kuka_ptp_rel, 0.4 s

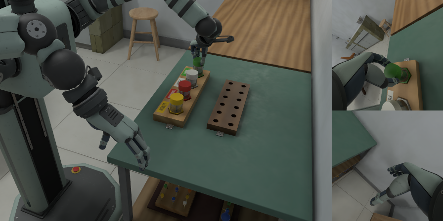R joints 152 51 46 117 62 -4 -29, 492 -265 231, 0 0 -100, 100 0 0, 81, tips 13 -10 103, 18 89 104, 3 90 105, -11 90 102. L joints 124 13 4 77 69 -45 71, 468 428 97, 0 1 -100, 65 -76 0, 39, tips 13 -13 105, 20 -64 105, 6 -65 105, -8 -36 47. Torso joints 667. Base. Camera 713 -635 667, -27 75 -61, 93 36 3

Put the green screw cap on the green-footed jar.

R: PTP_REL {A1 0.07, A2 0.09, A3 -0.01, A4 0.10, A5 0.03, A6 0.02, A7 0.01}
L: PTP_REL {A1 -1.51, A2 0.24, A3 0.21, A4 -1.44, A5 0.27, A6 -0.87, A7 0.64}
L: GRIP(24.7)
